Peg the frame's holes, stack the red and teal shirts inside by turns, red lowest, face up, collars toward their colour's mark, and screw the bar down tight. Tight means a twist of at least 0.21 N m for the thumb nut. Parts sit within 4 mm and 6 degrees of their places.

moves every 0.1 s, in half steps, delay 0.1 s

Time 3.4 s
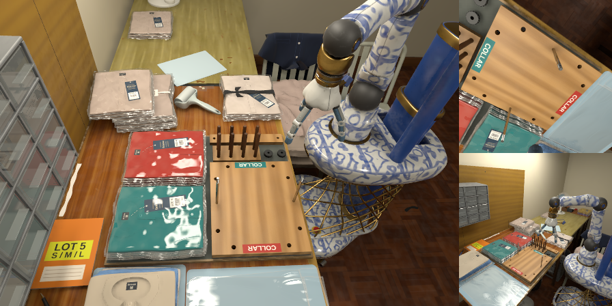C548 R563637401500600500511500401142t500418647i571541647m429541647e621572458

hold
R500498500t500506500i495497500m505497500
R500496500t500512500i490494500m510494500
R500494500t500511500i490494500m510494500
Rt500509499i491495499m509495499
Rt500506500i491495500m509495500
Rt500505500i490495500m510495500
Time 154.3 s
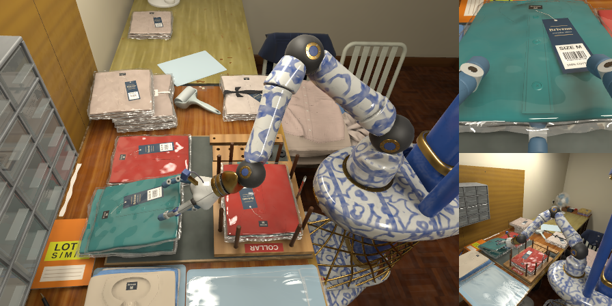C548 R472685368419558498526540588068t500446652i550529652m488509645e554599425

Rt500512496i493496498m497494502
Rt500510496i493496498m499496503
Ri494496497m501500503
R497492501499500508500i494496497m505505502
R494480500499500521500i494497497m508509499
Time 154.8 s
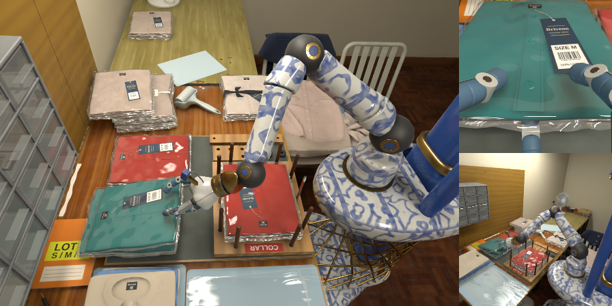C548 R472685368419558498526540588048t500464647i537521650m483504649e554599425

R496480501498500518500m508510496
R498490499m502510497
R500498500499500502500m495505498
Rm491495498
Rm491486497
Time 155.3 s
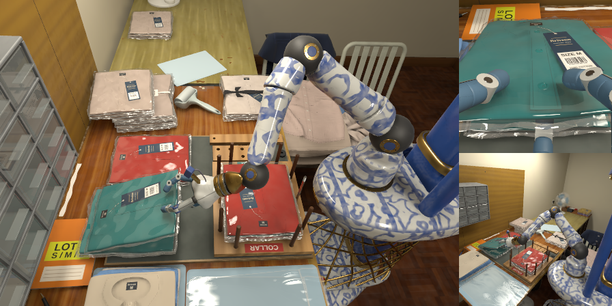C548 R471682368413549497522543588046t500464647i531518647m489518647e553600426

Rt500503500i496498500m506485498
Rm513489496
Rt500503500i497498500
hold
hold
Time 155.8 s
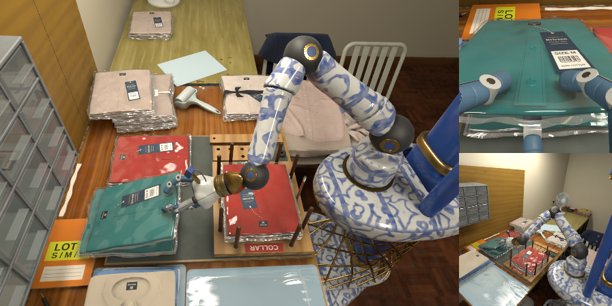C548 R471682368413549497522543588035t500467647i529516647m490502644e553600426

Rt500502500i498499499
Rt500503500i497499499
Ri496499499
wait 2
R499452502501500490500
R501406503503500478500
R504388499503500473500e574408481
R503388499501500473500e567428483
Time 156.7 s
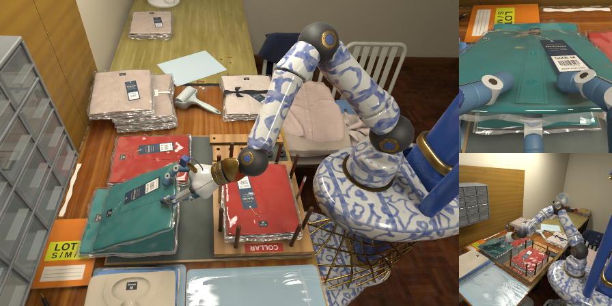C548 R471673368417556498525540588032t500469647i527515646m491503644e560590424

R501386498499500472500e554448489
R503386497500502475500e534470499
R506388500500502475500
R509388503500504475500t500499500i501502501
R520386503500508477500t500498500i502503501
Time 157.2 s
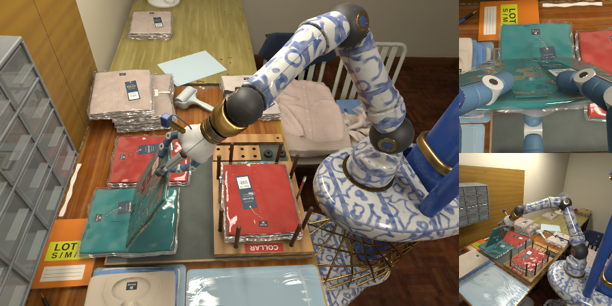C548 R472642368433574499535533588031t500469647i527514646m491502644e572577422

R530386504501514479500t500497499i502505501
R539390509500520481500i501505500
R550396513500530483500t500499498i499505499
R571420514500548487500t500501499i497503498
R587448517499564491500
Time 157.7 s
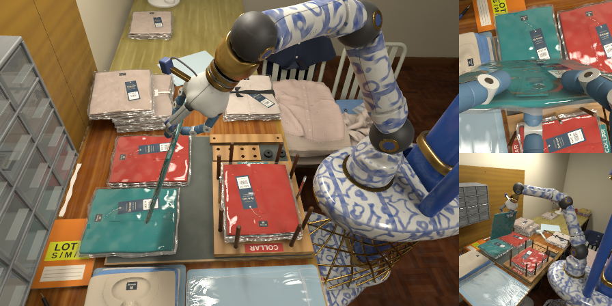C548 R483609370449586508557526578036t500466645i529519647m491502644e576574416

R595472520500572494500
R596492522501574496500
R594502522501576498500
R596502522501576498500
R594502522501576496500
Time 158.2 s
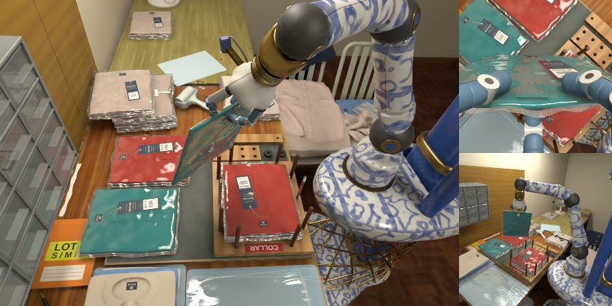C548 R507604374464588532591526532035t500467645i528519646m491502644e589566407

R593500524501576496500
R593500524501576498500
R588500522503572499500
R554502514503546497500
R518502508
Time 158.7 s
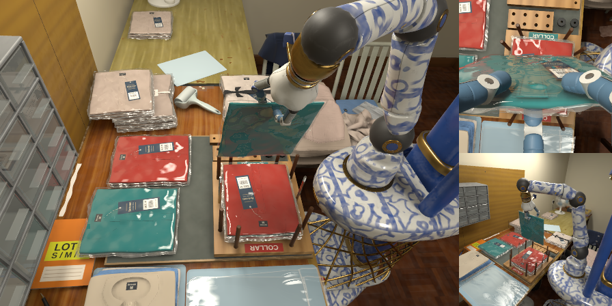C548 R534604380494588547590525464035t500467645i528519646m491502644e598562403

R502502505501506498500
R501500503
hold
hold
R500500500502500501500
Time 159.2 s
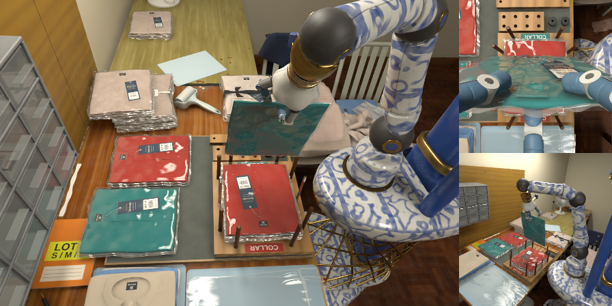C548 R535605380497588547589524460035t500467645i528519646m491502644e598562403

R499516515503498499500
R499546540501496498500
R499576546499498497500
R501596528e514496507
R499596516e501500509
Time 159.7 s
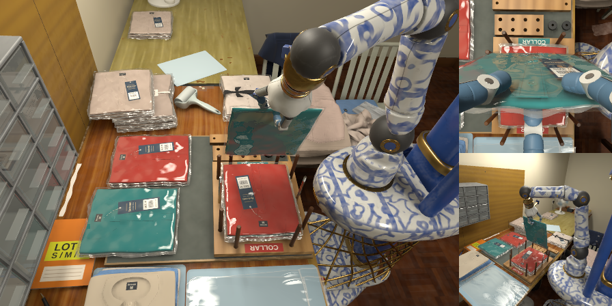C548 R535617387498588547589523462035t500467645i528519646m491502644e603561403

R497580527502498501500
R498560529506498502500
R500546519512500502500
R501540485520500503500
R504540444525500502500
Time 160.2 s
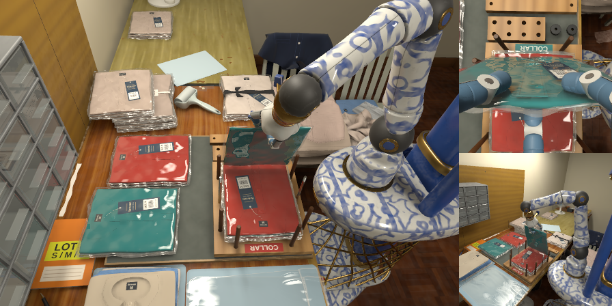C548 R535636393497584553590526464035t500466645i528519646m491502644e602561405

R505546419527500503500
R506554415527500503500
R506562420527500503500
R506568426525500502500
R506574432525500502500e447564401
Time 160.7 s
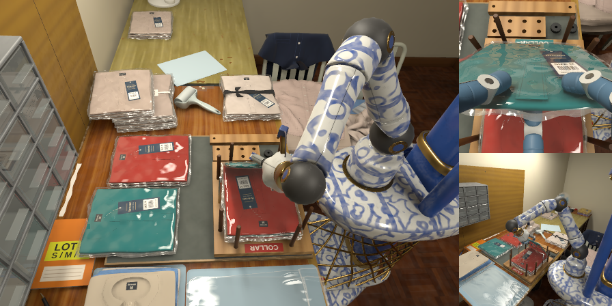C548 R536648374496570571589535471035t500467645i528519646m491502644e575574395

R506580441527500503500e473560387
R504580451525500502500e486560392
R502578463521498501500t500502501i499496501e491560408
R503572473518498502500t500503502i499493502e494560424
R503568480518500502500t500504503i498490502e498562432
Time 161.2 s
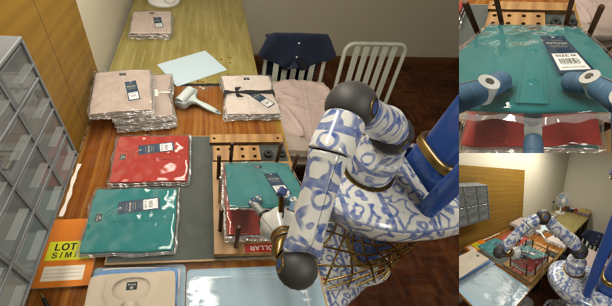C548 R537671359496549587589542481034t500467646i528518646m491502644e565592368

R502552488512500502500t500505502i499496501e499548453
R501524496506498502500i500501500
R502504501500498500500t500503499i500504499
hold
hold
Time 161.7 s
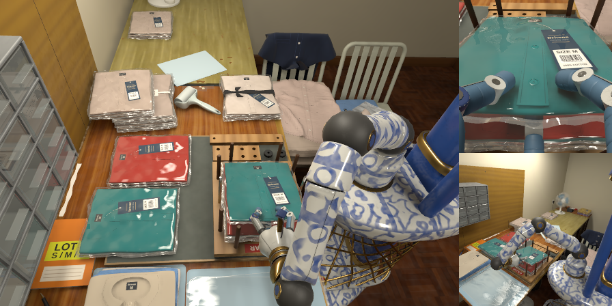C548 R537680357495542591588545485031t500470648i527514647m490504645e565602357

Rt500476499i515510500m500500501
Rt500469501i520513502m500500501
Rt500469499i520512501m500501500
Rt500470495i521512499
Rt500470491i521512496
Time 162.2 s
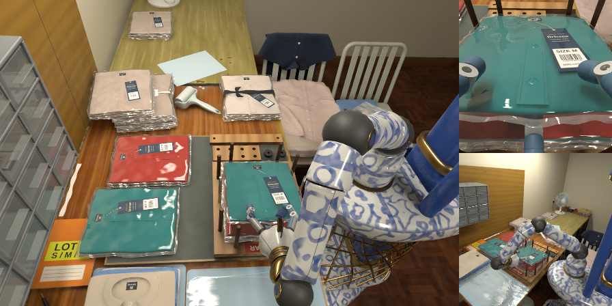C548 R537680357495542591588544485065t500441649i544526649m490504646e565601358

Rt500473490i521512495
Rt500481492i521512493
Rt500487494i520512490
Rt500491496i517510491
Rt500492496i513508492
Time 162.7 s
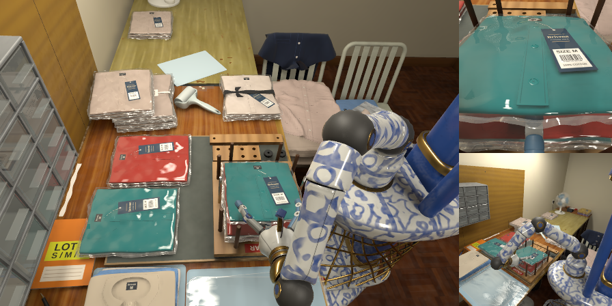C548 R537680357495542591588544485117t500403636i578545639m489504645e565601358

Rt500493496i509505495
Rt500493496i507504496
R499502502496500501500t500493496i506503496
R499512502477502499500t500494496i506503496
R499524504458502498500t500493494i506503495
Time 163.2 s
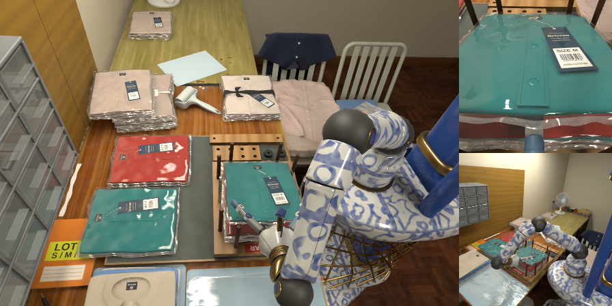C548 R537681357495545589588544483135t500391630i592553631m489504645e565601358

R498530506449502500500t500495495i505503496
R499528504449500500500t500498497
R499516502466500499500t500502501
hold
hold
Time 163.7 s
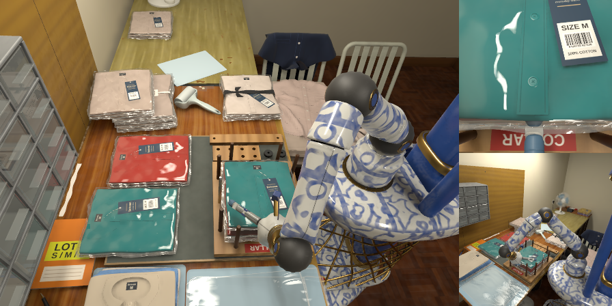C548 R537688358495574567588535468142t500387625i598556627m489504645e566589372

hold
R499504502477500499500
R499510502455500495500
R499510504447500494500
R498512499448500497500
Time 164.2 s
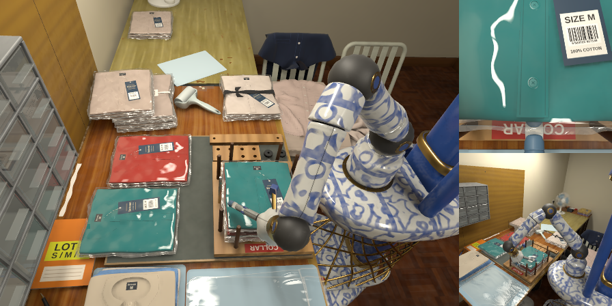C548 R537689357496584554589527463142t500388626i598556627m489504645e567584379

R500506487465500498500
R503500473484500499500
R502500465494500498500
R503496467494502498500
R501476484489500501500
